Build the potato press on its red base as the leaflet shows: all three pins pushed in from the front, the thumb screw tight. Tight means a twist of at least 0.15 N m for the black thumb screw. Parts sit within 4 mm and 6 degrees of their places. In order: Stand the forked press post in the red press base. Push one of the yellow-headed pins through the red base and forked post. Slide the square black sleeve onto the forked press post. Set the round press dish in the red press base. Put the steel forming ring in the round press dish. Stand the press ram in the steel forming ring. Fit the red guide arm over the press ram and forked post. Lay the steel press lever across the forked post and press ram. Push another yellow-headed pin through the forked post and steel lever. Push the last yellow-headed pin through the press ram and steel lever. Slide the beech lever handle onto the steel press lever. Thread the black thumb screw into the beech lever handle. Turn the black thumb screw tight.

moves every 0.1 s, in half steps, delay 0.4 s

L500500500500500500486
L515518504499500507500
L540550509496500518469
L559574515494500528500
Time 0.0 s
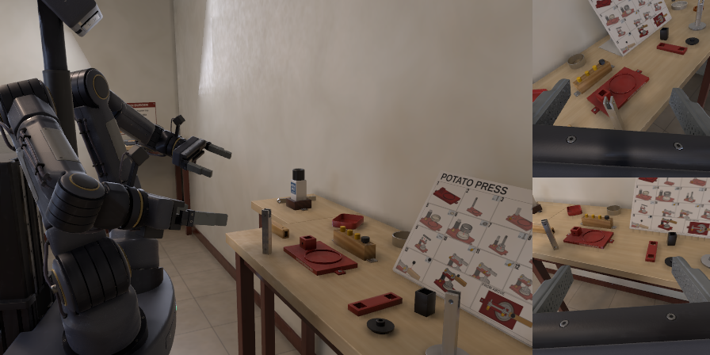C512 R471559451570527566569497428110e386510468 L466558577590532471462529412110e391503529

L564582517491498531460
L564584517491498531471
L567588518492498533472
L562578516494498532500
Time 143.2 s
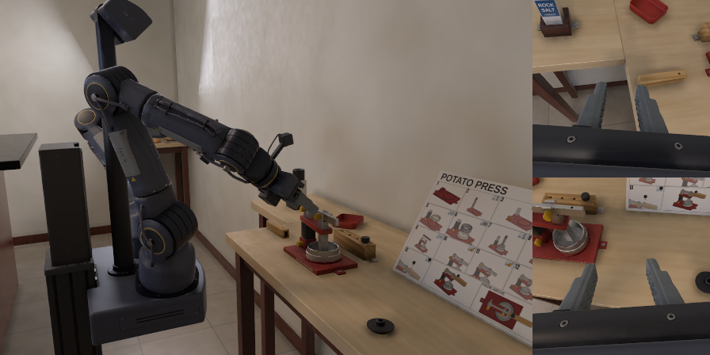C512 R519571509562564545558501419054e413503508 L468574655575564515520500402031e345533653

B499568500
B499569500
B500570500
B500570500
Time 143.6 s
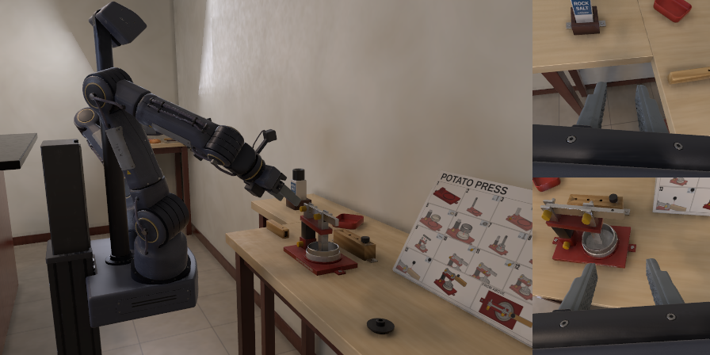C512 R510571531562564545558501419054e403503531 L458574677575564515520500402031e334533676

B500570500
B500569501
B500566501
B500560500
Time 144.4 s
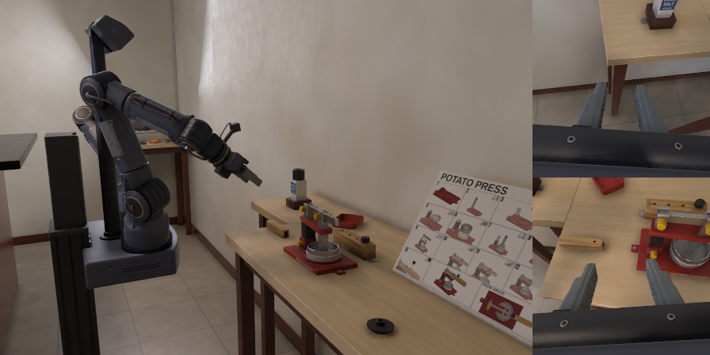C512 R487571583562564545558500419054e383503579 L435575729575564515520500402031e313533723

B500529500
B500520500
B500510500
hold
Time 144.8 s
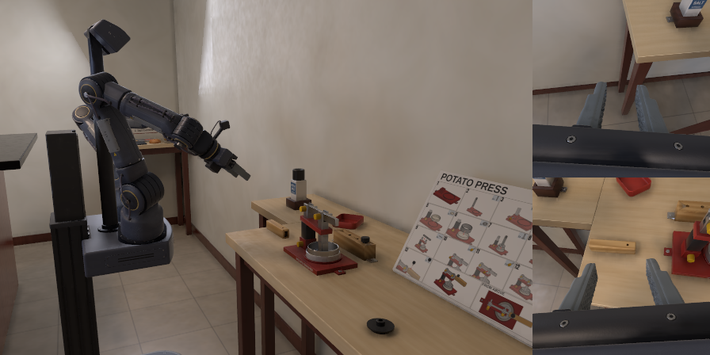C512 R478571603562564545558500419054e374503599 L427574749575564515520500402031e305533743

hold
hold
hold
hold
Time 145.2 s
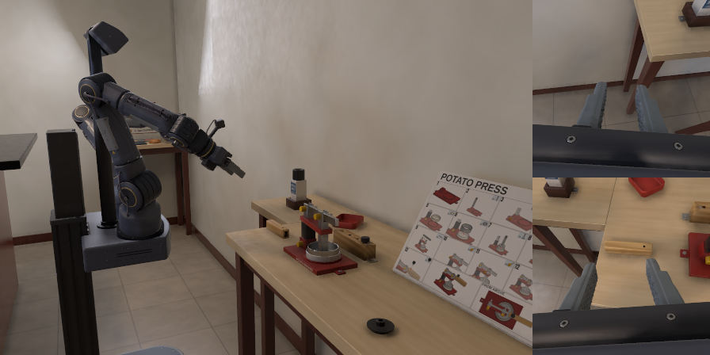C512 R475571611562564545558500419054e370503607 L423574758575564515520500402031e301532752

hold
R516498501503510496500
R531494504505522493500
R539494507508530489500
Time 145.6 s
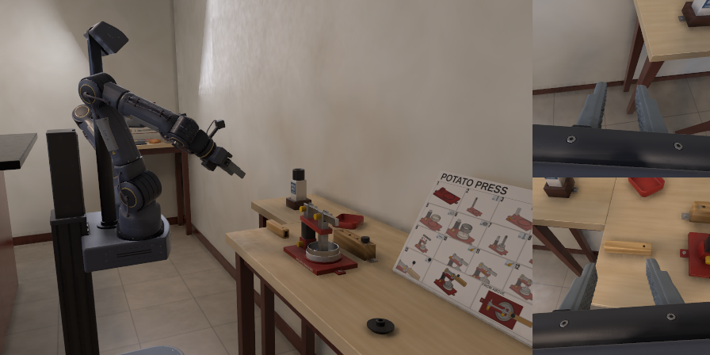C512 R475571611562564545558500419054e370503607 L423574757575564515520500402031e301533752

R542496508508534489500
R543498510511534490500
R538498510512534492500
R537502511512534492500
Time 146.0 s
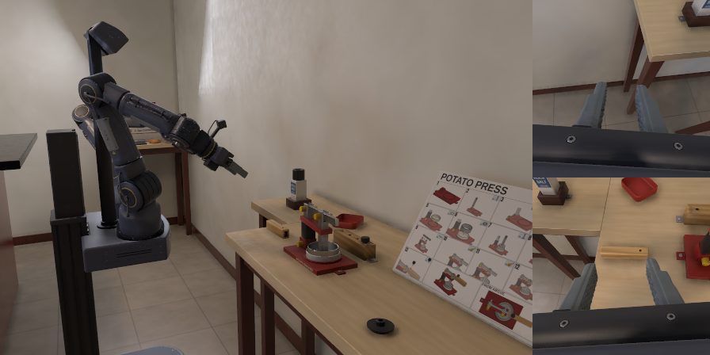C512 R479571612569561539549500413054e370503607 L423574757575564515520500402031e301533752

R535506512513534494500
R533510512513536496500
R528514511513536498500
R528520511513534498500e562506437
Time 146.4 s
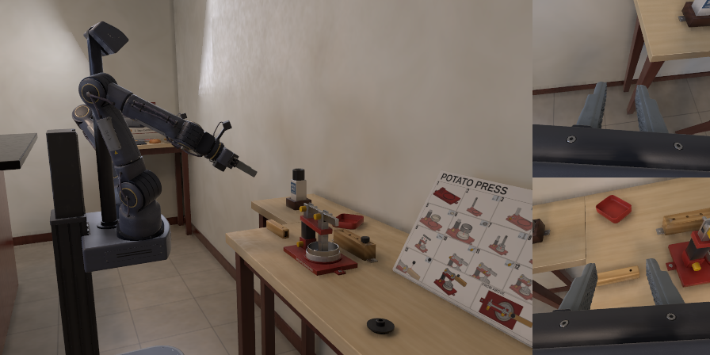C512 R488570614581553524526505404054e372503604 L423574757575564515520500402031e301533752

R528522511513534498500e576504455
R529526512512536501500
R526528512510536502500
R526532512511536504500
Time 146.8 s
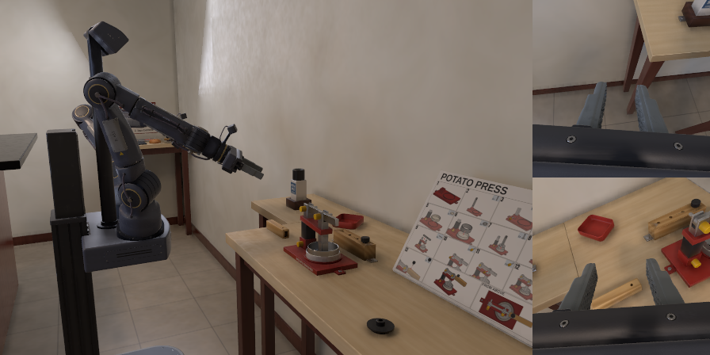C512 R494573616586550509503513401054e378503596 L423574757575564515520500402031e301533752

R522536509509534504500
R521540510507534505500
R519542511506534508500
R515546512505536511500
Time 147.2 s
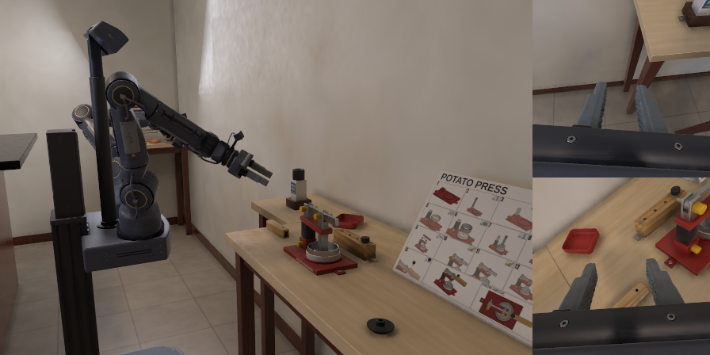C512 R501579619586551491477522405054e396504590 L423574757575564515520500402031e301533752

R513546512503536510500
R510544511501534511500
R506542513498534514500
R502540513496534515500
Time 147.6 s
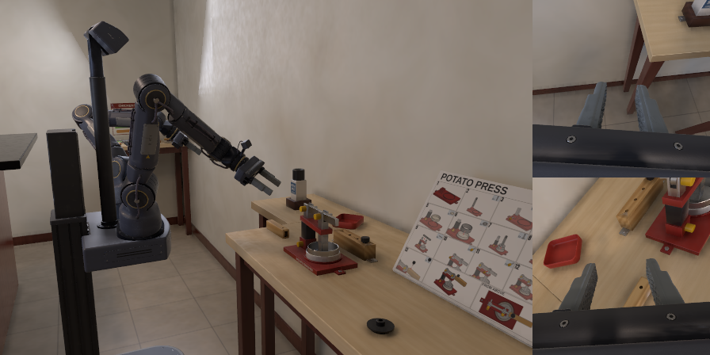C512 R505587622579556473453526416054e417506593 L423574757575564515520500402031e301533752

R499540512494532514500
R495534512490530516500
R493530513488530517500
R492522511488526515500
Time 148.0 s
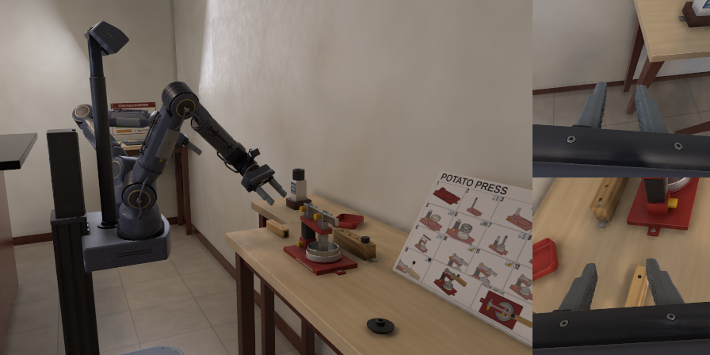C512 R508597625563562454430521432054e436513600 L423574757575564515520500402031e301532752

R491514509490518512500
R493506504495510507500
hold
hold
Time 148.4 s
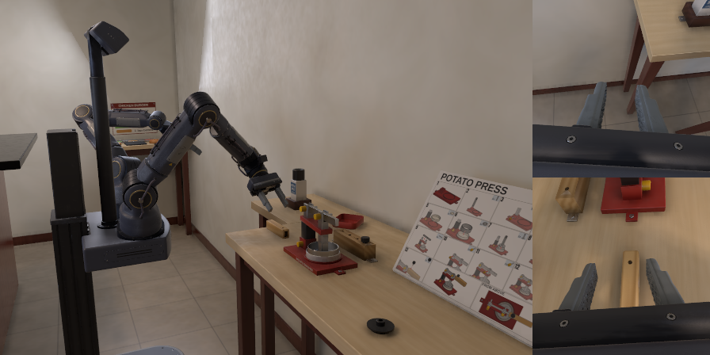C512 R507605628542565437414507450054e449521610 L423574757575564515520500402031e301532752

R499500498
hold
R500500496
hold
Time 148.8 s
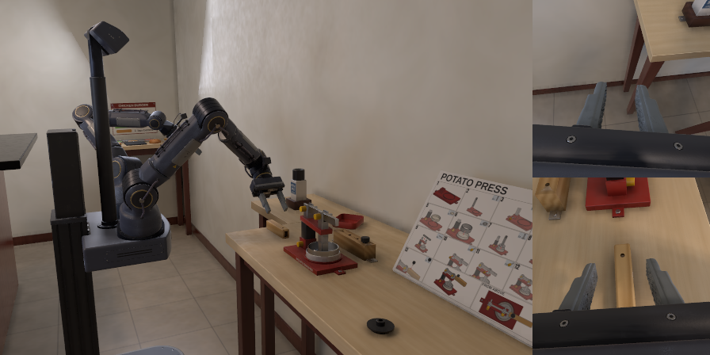C512 R506607629533564431410500457054e454525615 L423574757575564515520500402031e301533752

R500500496
hold
hold
hold
R504526489
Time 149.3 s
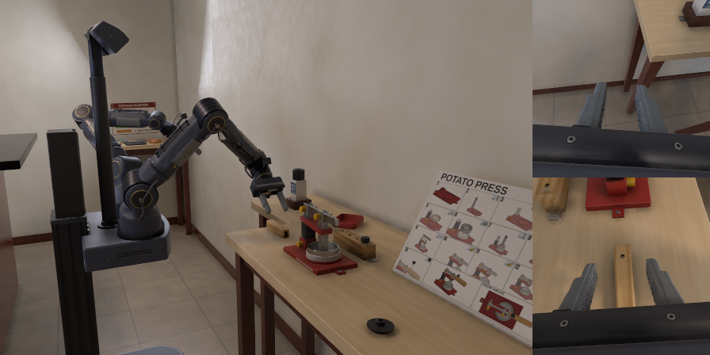C512 R506607628533564431410500457054e454525614 L423574757575564515520500402031e301533752

R507552479
R508562471
R509556473
R510544475
R507532479e514520488
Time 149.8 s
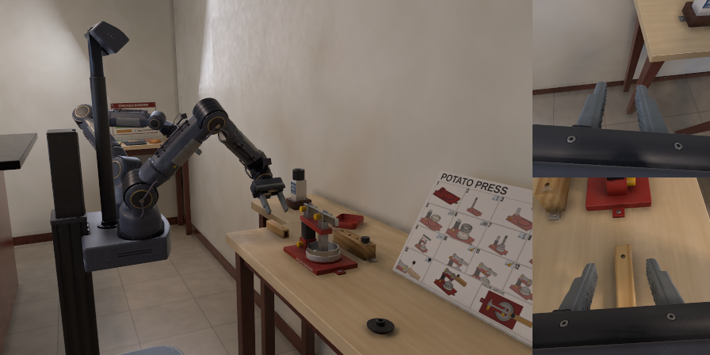C512 R507609628533564431410500457054e454525614 L423574757575564515520500402031e301533752

R504516487
hold
hold
R497498499500500500460
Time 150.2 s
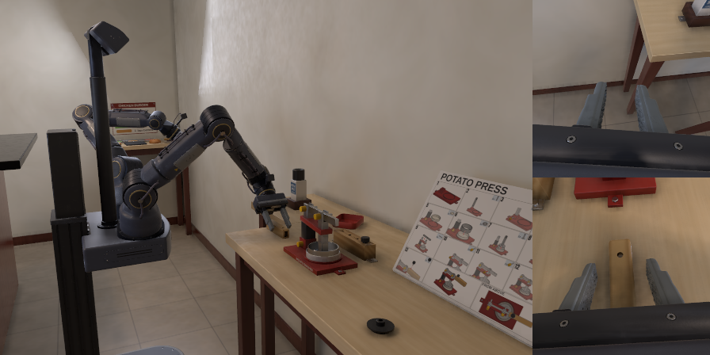C512 R510622622533564431410500457054e460532613 L423574757575564515520500402031e301533752

R497498499500500500460
R499498498502500499460
hold
R499500498500500500460
R497500499500500500470
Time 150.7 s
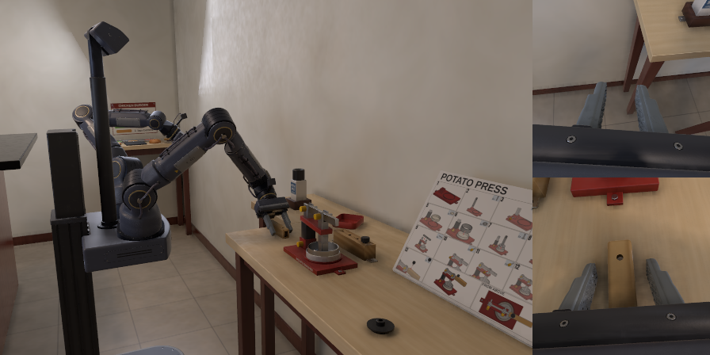C512 R510624621533564431410500457054e460533613 L423574757575564515520500402031e301533752

hold
hold
hold
hold
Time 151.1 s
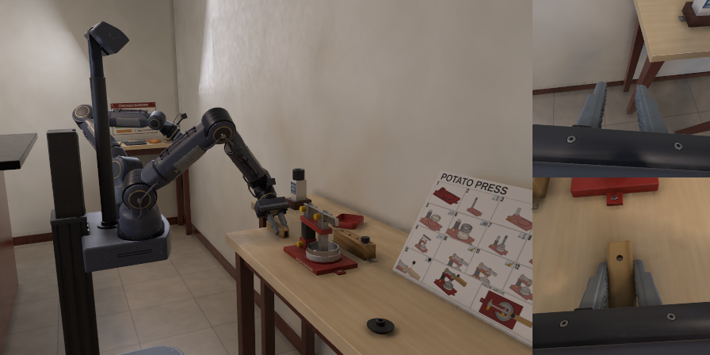C512 R510624620533564431410500457026e460532613 L423574757575564515520500402031e301533752

R503476505502496499500
R507456514505488497500
R514458533513472494500
R522472552515458490500
R523476564517448489500
R522474574517444489500
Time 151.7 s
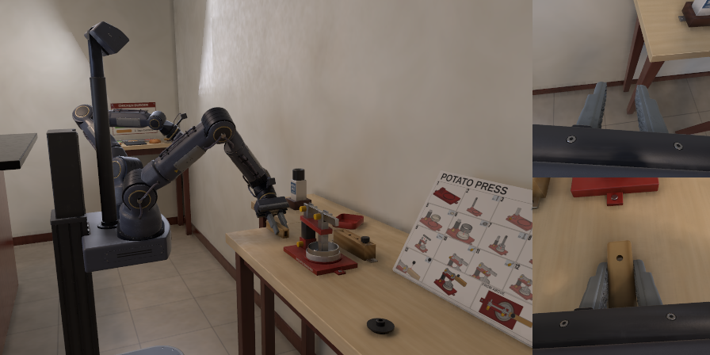C512 R511621622535565432411501455026e458529611 L423575757575564515520500402031e301533752

R514468578514442488500
R508460579512440487500
R502456580507440487500
R497454578505442488500
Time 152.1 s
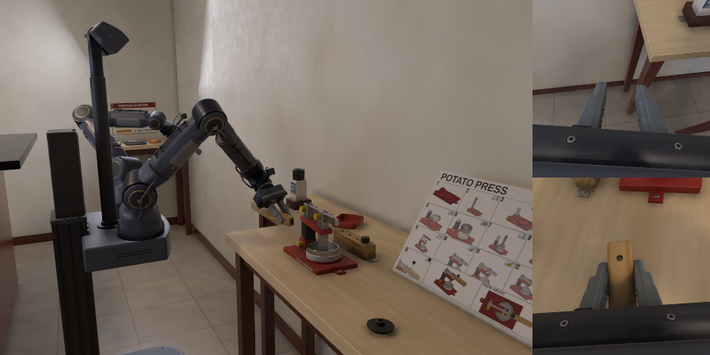C512 R515615631555568451426511433026e453524608 L423574757575564515520500402031e301533752

R490450579503440487500
R484448575501440488500
R479446573498438487500
R474448569496440488500
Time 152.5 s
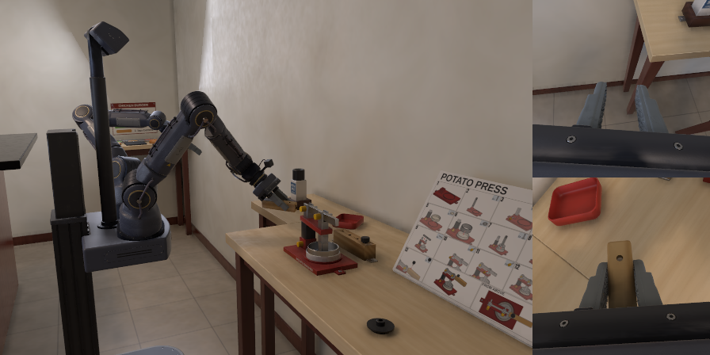C512 R517606651576564490468523408026e444518603 L423574757575564515520500402031e301533752

R469452563496440488500
R464452558494440487500
R461456551494440487500
R460458545492440488500
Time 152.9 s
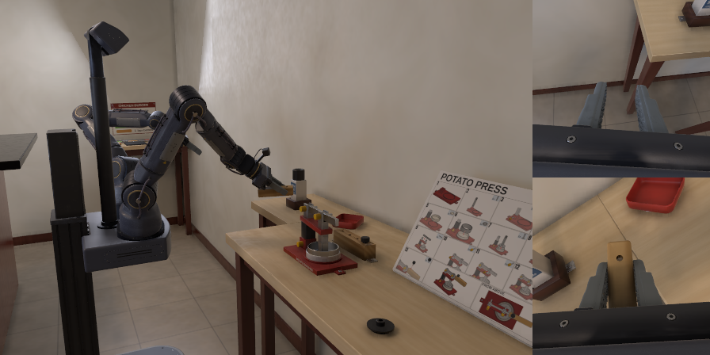C512 R514595667578557525514523404026e436514598 L423574757575564515520500402031e301533752

R459462534492440488500
R455464527490440489500
R454470516490440489500
R453470508491440491500
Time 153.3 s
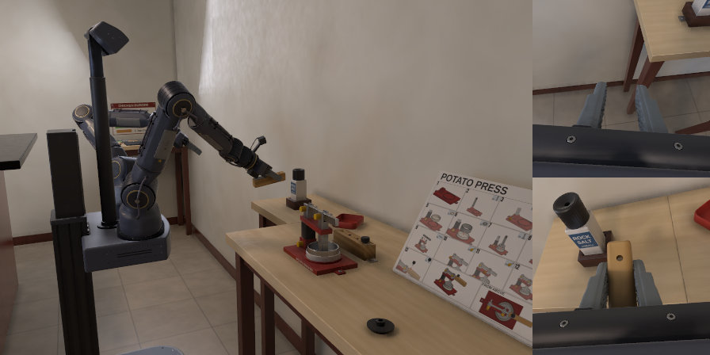C512 R507587679567553552551517416026e431511595 L423574757575564515520500402031e301533752

R455474496489442492500
R455476487489440492500
R457478472489440496500
R458480461490438498500
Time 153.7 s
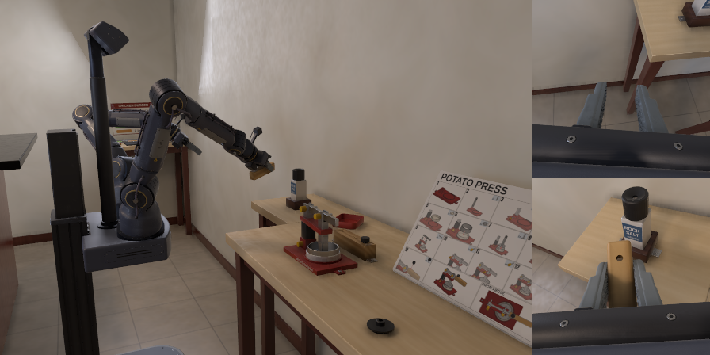C512 R498580685543553573584505446026e426510592 L423574757575564515520500402031e301533752

R459480449491438500500
R461478441492442502500
R468478440492448502500
R476484447493458504500
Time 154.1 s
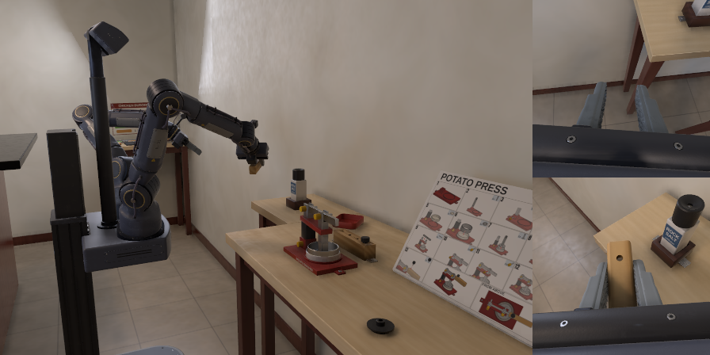C512 R487574681507559581600497493026e425510590 L423574757575564515520500402031e301533752

R486490467495476503500
R495496489498492501500
hold
hold
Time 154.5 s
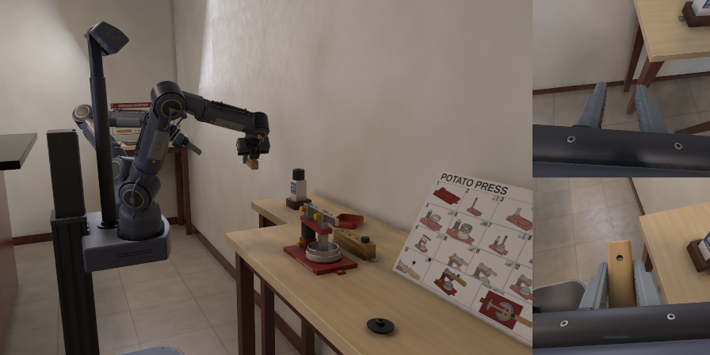C512 R480570671479563575596498529026e427512589 L423574757575564515520500402031e301533752

hold
hold
R498498501
hold
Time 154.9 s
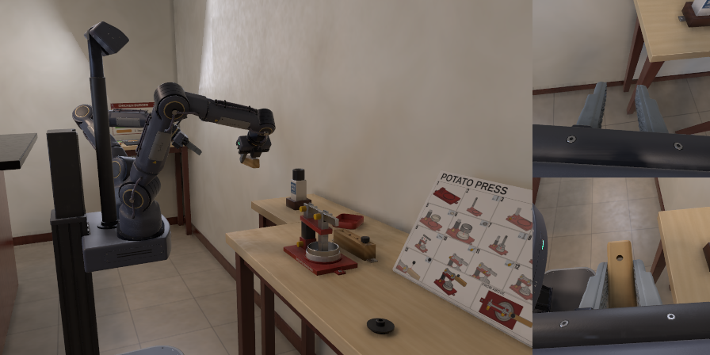C512 R478569667470565570592500540026e429513589 L423574757575564515520500402031e301533752

R498498501
hold
R497498499
hold
B500498500
B500494500
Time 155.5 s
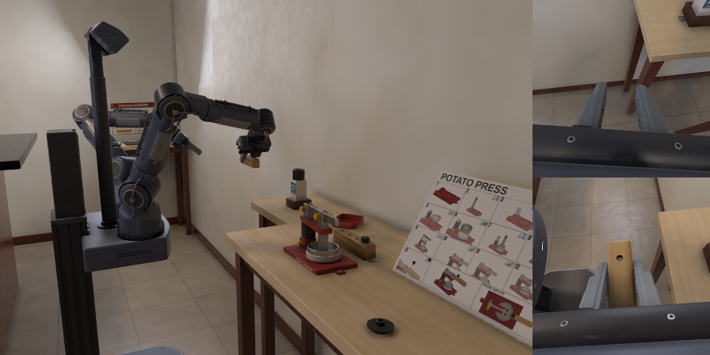C512 R478569667470564570592500540026e429513589 L423574757575564515520500402031e301533752

B500487500
B500479500
B500471501
B500464501
B500459501
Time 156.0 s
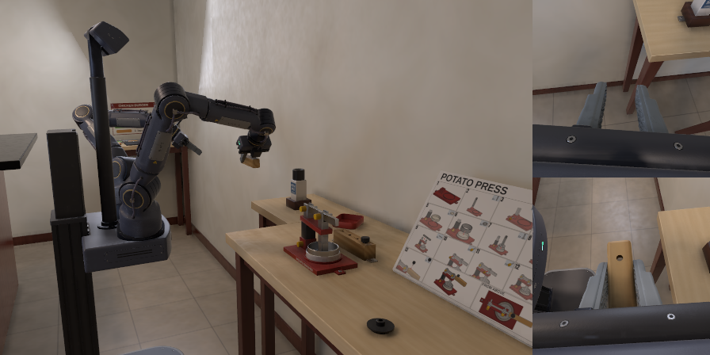C512 R479569665470565570592500539026e430513587 L424575755575564515520500402031e302533749

B500452501
B500447501
B500441501
B501437501
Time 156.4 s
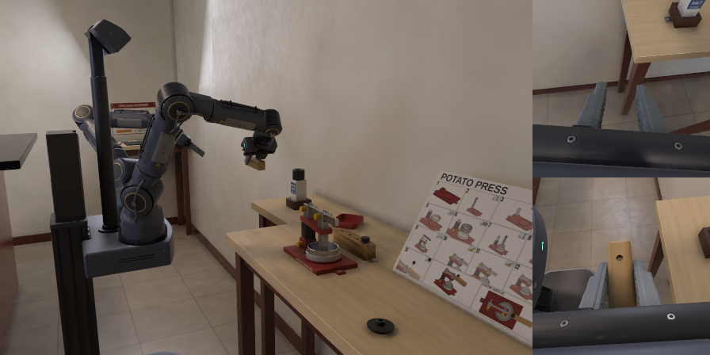C512 R485569652470565570592500540026e436513573 L430575742575564515520500402031e308533736

B501435501
B500433501
B500428501
B500427501
